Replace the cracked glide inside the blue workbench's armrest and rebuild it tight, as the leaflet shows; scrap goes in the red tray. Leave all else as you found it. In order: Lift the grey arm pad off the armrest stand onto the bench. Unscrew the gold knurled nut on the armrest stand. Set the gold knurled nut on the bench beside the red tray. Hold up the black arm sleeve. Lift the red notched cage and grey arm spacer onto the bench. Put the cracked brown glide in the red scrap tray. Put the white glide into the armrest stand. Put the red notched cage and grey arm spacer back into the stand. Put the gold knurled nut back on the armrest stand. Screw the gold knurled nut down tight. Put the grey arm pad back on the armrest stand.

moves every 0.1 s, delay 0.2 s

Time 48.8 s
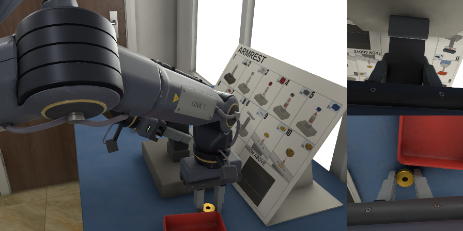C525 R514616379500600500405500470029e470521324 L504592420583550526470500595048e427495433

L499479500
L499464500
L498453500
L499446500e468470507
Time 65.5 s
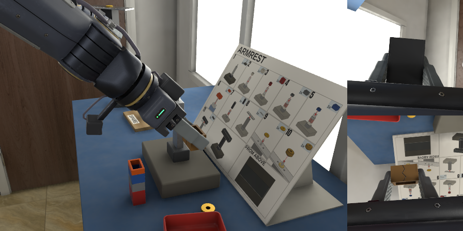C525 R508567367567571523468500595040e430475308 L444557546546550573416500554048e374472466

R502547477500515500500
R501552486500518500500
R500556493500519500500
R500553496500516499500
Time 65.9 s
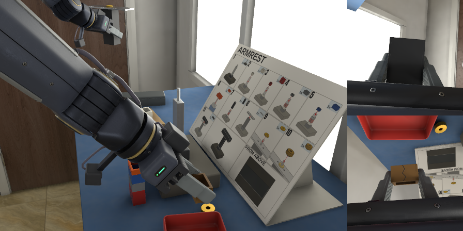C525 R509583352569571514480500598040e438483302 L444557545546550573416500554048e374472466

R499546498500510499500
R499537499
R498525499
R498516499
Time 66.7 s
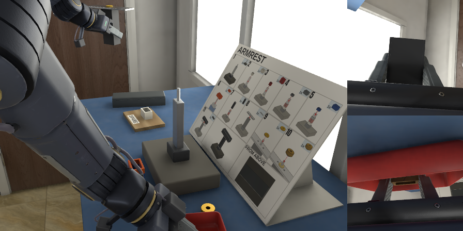C525 R510613350571570498502500600040e461509303 L444557545546550573416500554048e374472466

hold
hold
hold
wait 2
R498497500
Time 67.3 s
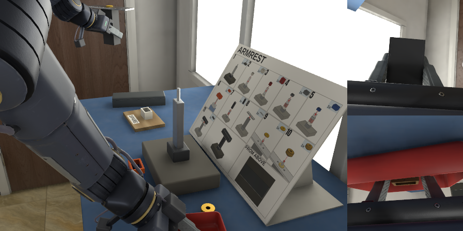C525 R509613350571571498502500600058e461509303 L444557546546550573416500554048e374472466

R491491500
R483482501
R474470503500498500500
R468460506500495500500
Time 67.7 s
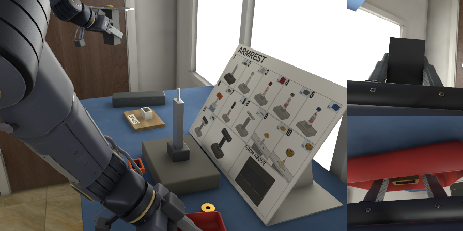C525 R508611350571571498502500600058e460508303 L444557546546550573416500554048e374472466

R466456513500491500500
R468457521500489500500
R472468533500491500500
R475480545500494500500
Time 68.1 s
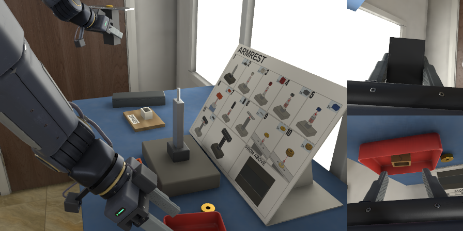C525 R496597353571571503495500600058e451494302 L444557545546550573416500554048e374472466

R478491554500496500500e515499538
R481497555500497500500
R482499555500497500500
R482500555
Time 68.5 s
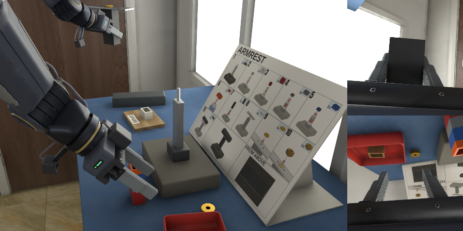C525 R486588370570571510485500599058e449488312 L444557546546550573416500554048e374472466

R481499556501498500500
R482499555501498500500
R482499554500497500500
R482499555500497500500
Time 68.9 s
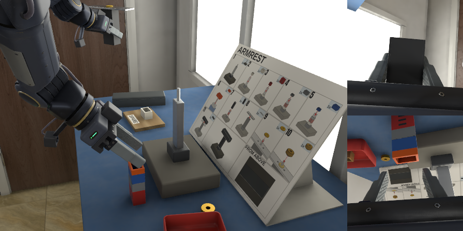C525 R479588393570571512482500598058e456493331 L444557546546550573416500554048e374472466

R482499555
R482499554501498500500
R481499555501497500500e494516544
R482499554500497500500e492517542
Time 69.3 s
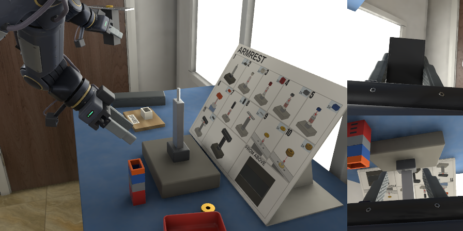C525 R472587416569571514479500598058e456497351 L444557546546550573416500554048e374472466

R482499554500497500500e488517542
R482500555e485518542
R484501554501498500500
R487503556501497500500
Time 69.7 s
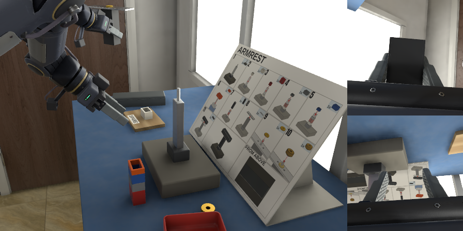C525 R464587439568571517476500597058e452504369 L444557546546550573416500554048e374472466

R494506556501495500500
R500510555500493499500
R507515554500492499500e486533529
R512517551501492500500e488535525
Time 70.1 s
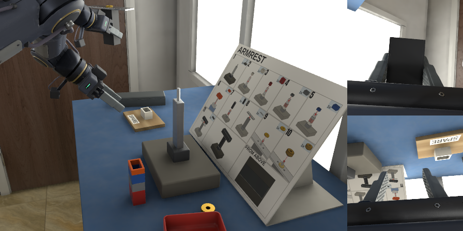C525 R459589462567571519472500596058e445512385 L444557546546550573416500554048e374472466

R513515540501493500500e490531519
R509510527501495499500
R504505513
R502501504
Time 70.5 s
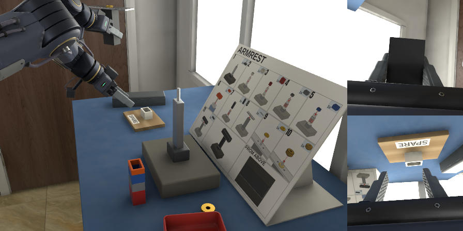C525 R463596482565571526463500593058e439525396 L444557546546550573416500554048e374472466

hold
hold
R507506502
R514514505
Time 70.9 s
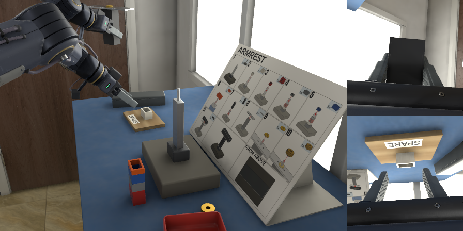C525 R464597486565571527461500592058e437528398 L444557546546550573416500554048e374472466

R522524509
R526527511
R523524509
R515516505
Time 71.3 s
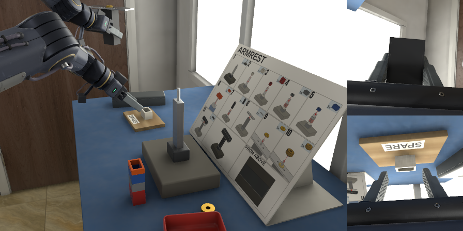C525 R469603489565571527461500592058e437533399 L444557546546550573416500554048e374472466

R507506502
R501501500
hold
R499499499500500500460
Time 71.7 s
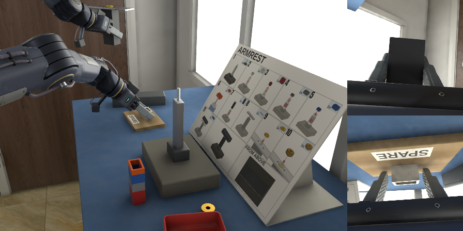C525 R477611492565571527461500592058e434542402 L444557546546550573416500554048e374472466

R499499499500500500460
R499499499500500500460
hold
R500499498500500500460
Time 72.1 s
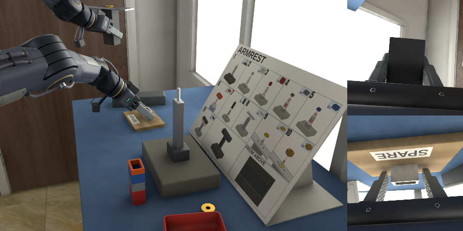C525 R477611492565571527461500592050e434543402 L444557546546550573416500554048e374472466

R500499498501500500490
R500499498501500500490
R499499498500500500490
hold
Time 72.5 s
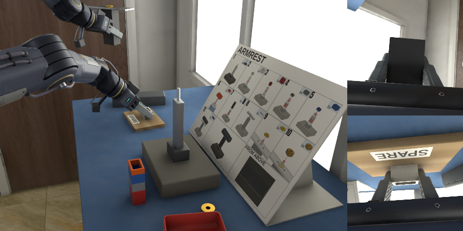C525 R477611492565571528461500592040e434542402 L444557546546550573416500554048e374472466

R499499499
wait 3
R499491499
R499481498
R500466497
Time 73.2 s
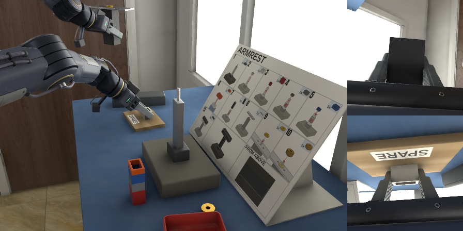C525 R477611492565571528461500592040e434542402 L444557546546550573416500554048e374472466

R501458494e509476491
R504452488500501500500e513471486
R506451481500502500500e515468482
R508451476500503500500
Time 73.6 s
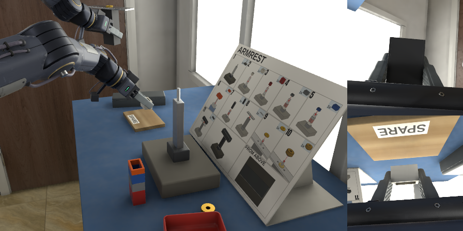C525 R477599491565571528461500592041e437535399 L444557546546550573416500554048e374472466

R508451472500503500500
R509451471500503500500
R509453471500503501500
R509452471500504500500e508473476
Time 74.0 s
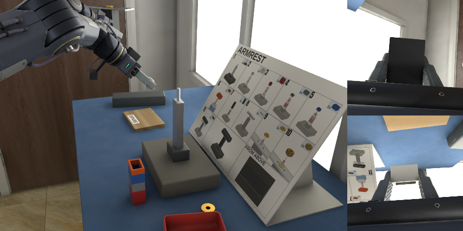C525 R480579483566570526463500593040e443520391 L444557546546550573416500554048e374472466

R509455470500504500500e508476475
R511462465
R514468458500502500500
R515481453
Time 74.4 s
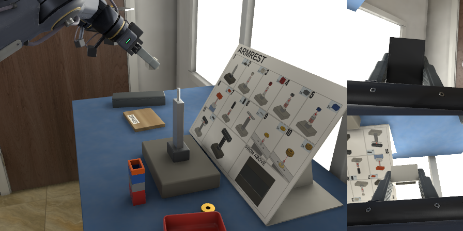C525 R484561471567571523468500595040e447508380 L444557546546550573416500554048e374472466

R516490450e514483456
R517497448e514487453
R518500446e511489453
R517501447e507489453
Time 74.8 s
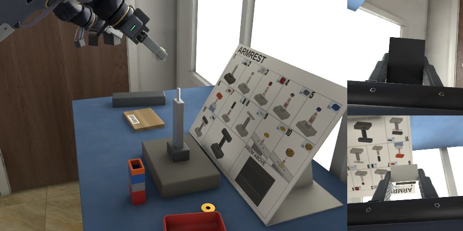C525 R490552453567571522469500595040e452498363 L444557546546550573416500554048e374472466

R517501448e504490455
R516502451e501491458
R513505457e500494464
R508510471
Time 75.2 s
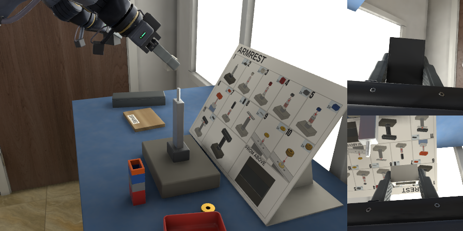C525 R497552432567570522469500595040e455493343 L444557546546550573416500554048e374472466

R504513484
R501510494
R500504498
hold
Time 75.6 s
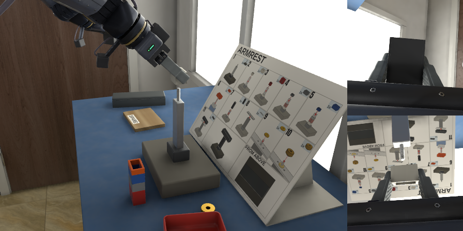C525 R502556420567571522469500595040e455492332 L444557546546550573416500554048e374472466

hold
R499510499
R499520499
R499524499
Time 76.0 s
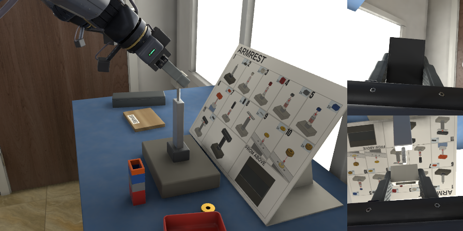C525 R502557419567571522470500595040e455492332 L444557546546550573416500554048e374472466

R499521499
R499523499
R499528499
R500536499e512520508
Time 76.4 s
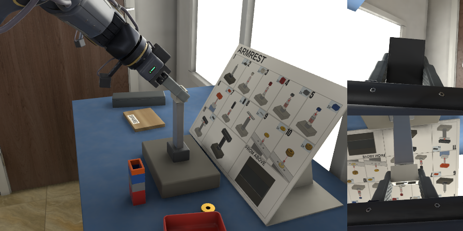C525 R502567420567571522470500595040e457495334 L444557546546550573416500554048e374472466

R500539499e514524509
R500541499e514526510
R500540499
R500533499
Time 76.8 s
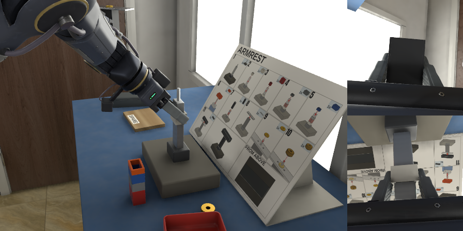C525 R502582420567571522469500595040e462502337 L444557546546550573416500554048e374472466

R500522499
R500514499
R500510500
R500506500
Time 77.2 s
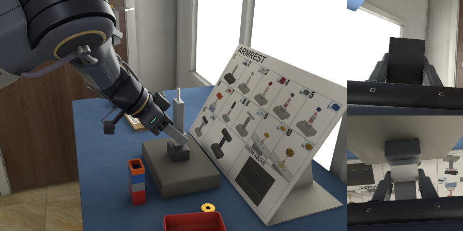C525 R502594420567571522470500595040e466510341 L444557546546550573416500554048e374472466

R501502500500500500500
hold
hold
R501500500500500500518
hold
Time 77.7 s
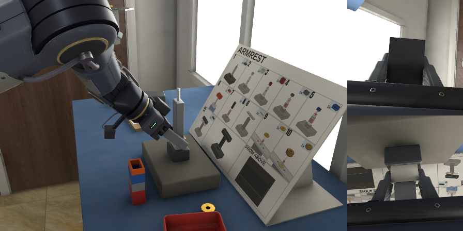C525 R502596420567571522470500595040e466512341 L444557546546550573416500554048e374472466

hold
hold
R499499499
hold
R495494497
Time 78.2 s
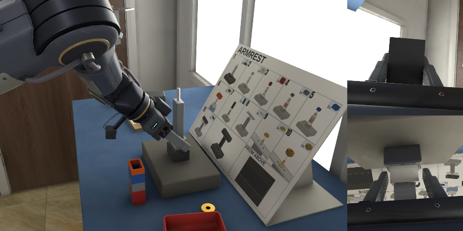C525 R502597420567571522470500595058e466512342 L444557546546550573416500554048e374472466

R489488496
R479480492
R470472487
R464475479
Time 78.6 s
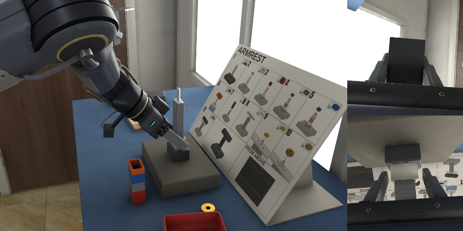C525 R500595419567571522470500595058e466510341 L444557546546550573416500554048e374472466

R462485469
R462495462
R462500460e493488479
R462501459e494491481
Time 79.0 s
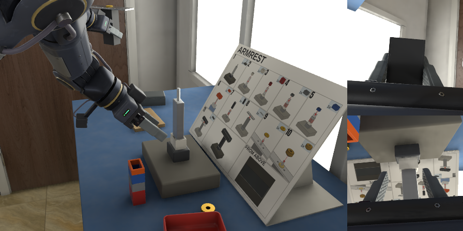C525 R487586412568570522469500595058e461500335 L443557546546550573416500554048e374472466

R462503459
R466509462
R472520468
R481527478
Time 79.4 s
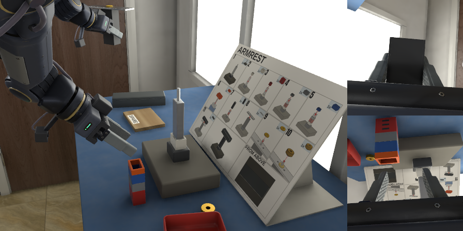C525 R472586396568570522469500595058e458496328 L444556546546550573416500554048e374472466

R491527488
R497520496
hold
hold
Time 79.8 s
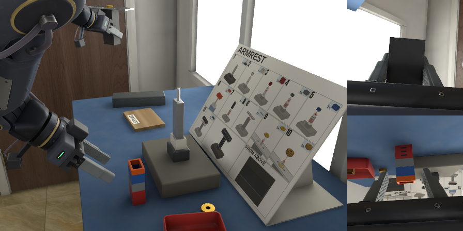C525 R464595386567571522469500595058e462502329 L444557546546550573416500554048e374472466

R500499499
hold
R503503500
R507508501
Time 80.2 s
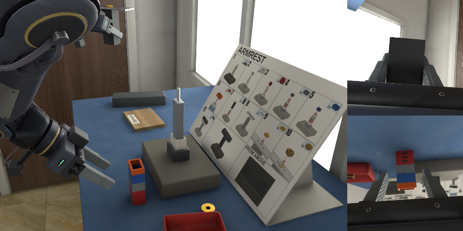C525 R464598386567571522470500595058e464505330 L444557546546550573416500554048e374472466

R514515503
R521522506
R525526507
R524526507
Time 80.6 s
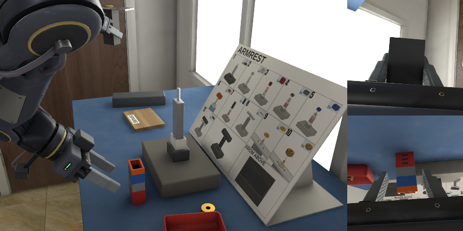C525 R467601387567571522470500595058e465508330 L444557546546550573416500554048e374472466

R520521506500499500500
R514514503
R508508502
hold
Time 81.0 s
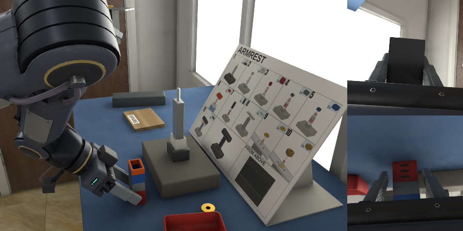C525 R477611390567571522469500595058e469516331 L444557546546550573416500554048e374472466

hold
hold
R499499499500500500460
R499499499500500500460
R499499499500500500460
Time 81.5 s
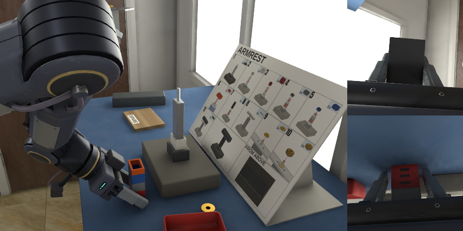C525 R479614391567571522469500595058e469518331 L444557546546550573416500554048e374472466

R499499499500500500460
R500500499500500500460
hold
hold
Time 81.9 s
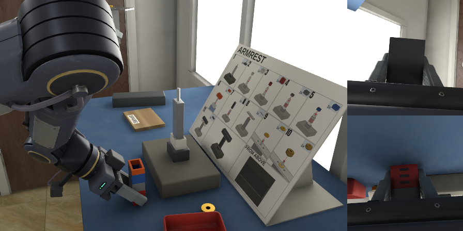C525 R479613391567571522469500595041e469518331 L444557546546550573416500554048e374472466

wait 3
R499491499
R499481499
R500466501
R501455502
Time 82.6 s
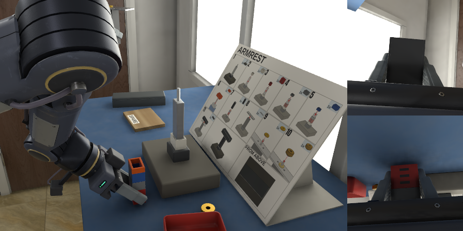C525 R479611391567571522469500595040e469517330 L444557546546550573416500554048e374472466

R503448504
R506445506
R508445509
R508444510
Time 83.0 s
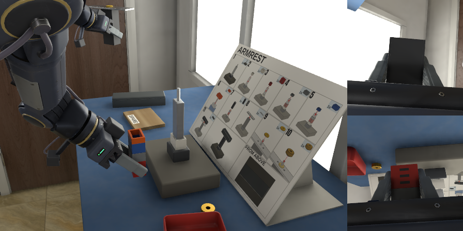C525 R480593392567571522469500595040e462501326 L444557546546550573416500554048e374472466

R508445510
R509445511501501500500
R512448514
R515451518
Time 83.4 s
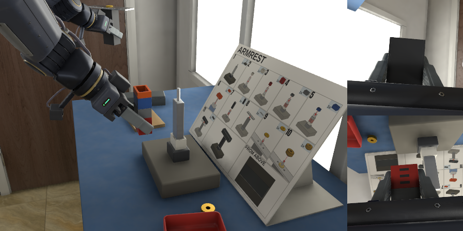C525 R483571397567571522469500595040e449485320 L444557546546550573416500554048e374472466

R522463527
R528477534e518513522
R531492538
R529502535
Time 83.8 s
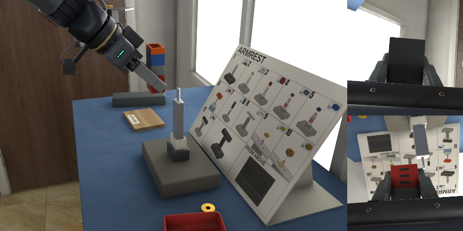C525 R491553406567571522470499595040e443480320 L443556546546550573416500554048e374472466

R520510524500500499500
R510515512
R502511503
hold
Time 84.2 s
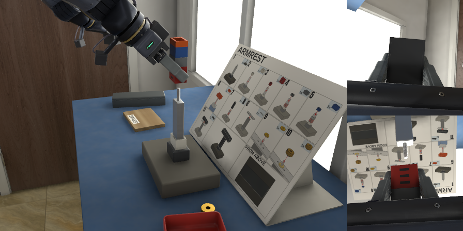C525 R501555419567571521470500595040e452488332 L444557546546550573416500554048e374472466

hold
hold
R499509498
R499518498
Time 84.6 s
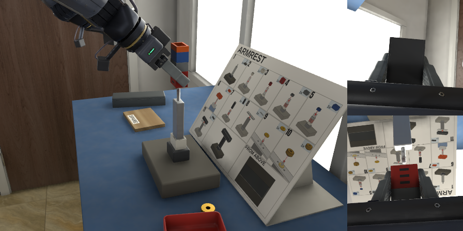C525 R502557420567571521470500595040e453489333 L444557546546550573416500554048e374472466

R499522499
R499520499
R499519499
R499520498e508512504
